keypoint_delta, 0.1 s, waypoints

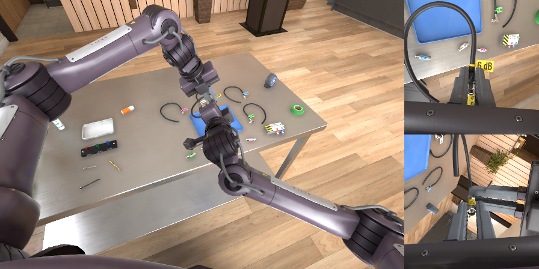R 40 413 462, -1 28 96, -55 -80 23, 11. L 34 419 514, 45 87 17, 87 -48 15, 8. Camera 661, 0 77 64, 100 0 0

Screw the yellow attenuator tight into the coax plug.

R500500501490499499508500499 L501500500492504499506496502
